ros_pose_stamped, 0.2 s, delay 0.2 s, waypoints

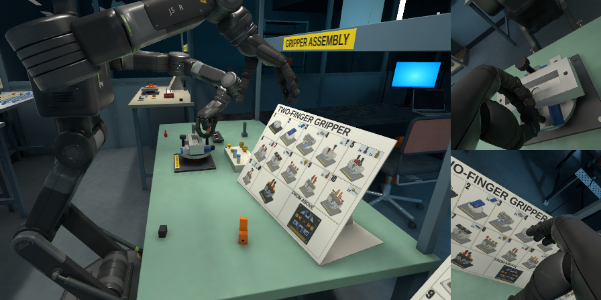R 510 -420 329, 0 0 -100, 100 0 0, 96, tips 15 -12 123, 21 106 124, 4 106 125, -13 107 122, -28 104 102. L 428 1 119, 0 0 -100, 98 21 0, 17, tips 16 -30 124, 23 -62 125, 6 -62 124, -10 -42 57, -21 -41 52. Base. Camera 303 -995 429, 18 92 -35, 98 -20 0
right_pose: {position: {x: 0.5104, y: -0.4201, z: 0.3293}, orientation: {x: 0.707, y: 0.707, z: 0.000, w: 0.000}}
right_gripper: {position: 0.0960}
right_thumb: {thumb_x: 0.0150, thumb_y: -0.0120, thumb_z: 0.1231}
right_index: {index_x: 0.0211, index_y: 0.1057, index_z: 0.1242}
right_middle: {middle_x: 0.0040, middle_y: 0.1062, middle_z: 0.1253}
right_ring: {ring_x: -0.0125, ring_y: 0.1067, ring_z: 0.1216}
right_little: {little_x: -0.0281, little_y: 0.1044, little_z: 0.1022}
left_pose: {position: {x: 0.4279, y: 0.0014, z: 0.1187}, orientation: {x: 0.628, y: 0.778, z: -0.001, w: 0.003}}
left_gripper: {position: 0.0169}
left_thumb: {thumb_x: 0.0159, thumb_y: -0.0304, thumb_z: 0.1238}
left_index: {index_x: 0.0232, index_y: -0.0624, index_z: 0.1245}
left_middle: {middle_x: 0.0060, middle_y: -0.0621, middle_z: 0.1243}
left_ring: {ring_x: -0.0096, ring_y: -0.0415, ring_z: 0.0571}
left_little: {little_x: -0.0215, little_y: -0.0406, little_z: 0.0520}
base: {forward: 0.0000, left: 0.0000, turn_left: 0.000}

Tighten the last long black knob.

right_pose: {position: {x: 0.5104, y: -0.4202, z: 0.3290}, orientation: {x: 0.707, y: 0.707, z: -0.001, w: 0.000}}
left_pose: {position: {x: 0.4261, y: 0.0005, z: 0.1195}, orientation: {x: 0.705, y: 0.709, z: -0.003, w: -0.002}}
left_gripper: {position: 0.0025}
left_thumb: {thumb_x: 0.0185, thumb_y: -0.0603, thumb_z: 0.1116}
left_index: {index_x: 0.0213, index_y: -0.0492, index_z: 0.1199}
left_middle: {middle_x: 0.0054, middle_y: -0.0487, middle_z: 0.1180}
left_ring: {ring_x: -0.0096, ring_y: -0.0417, ring_z: 0.0565}
left_little: {little_x: -0.0213, little_y: -0.0412, little_z: 0.0514}
base: {forward: -0.0007, left: 0.0008, turn_left: 0.000}
